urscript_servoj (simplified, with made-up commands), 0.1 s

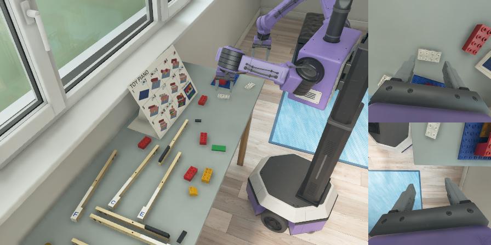R joints 140 39 32 121 -47 -66 138, 426 -199 851, 0 0 -100, 91 41 0, 70. L joints 108 30 56 103 -58 -74 20, 479 110 786, 0 -1 -100, 91 41 0, 65. Torso joints 658. Base. Camera -163 1350 1763, 44 -60 -66, -81 -59 -1
right: servoj([2.4381, 0.6790, 0.5585, 2.1147, -0.8126, -1.1491, 2.4159])
right: rq_move(64)
left: servoj([1.8912, 0.5283, 0.9754, 1.7932, -1.0128, -1.2917, 0.3428])
left: rq_move(78)
set_torso([0.658])
set_base([0.000, 0.000, 0.0000])

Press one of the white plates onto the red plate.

left: servoj([1.8889, 0.5259, 0.9699, 1.7917, -1.0142, -1.2895, 0.3493])
set_base([0.000, 0.000, -0.0001])
